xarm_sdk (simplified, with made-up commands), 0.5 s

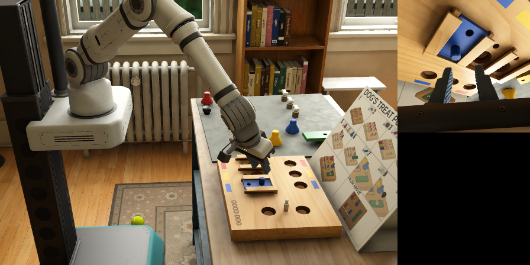R 561 -342 97, 35 33 -88, -68 73 1, 32. Base. Camera 364 -1428 751, 2 89 -45, 100 -2 0
arm.set_servo_cartesian([560.6, -342.4, 97.4, 179.5, 28.9, -137.3])
arm.set_gripper_position(245)
base.move(0.0, 0.0, 0.0)

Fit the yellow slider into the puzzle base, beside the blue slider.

arm.set_servo_cartesian([555.3, -226.6, 95.3, 179.9, 16.2, -133.2])
base.move(0.1, 0.0, 0.0)
